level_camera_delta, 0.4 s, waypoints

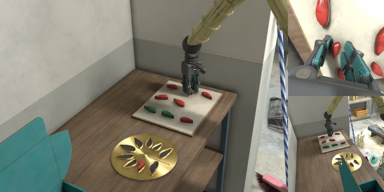R 178 857 1392, -1 100 0, -87 -1 -48, 35. Camera 896, -3 54 84, 100 6 0

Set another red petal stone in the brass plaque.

R500501501501501500475
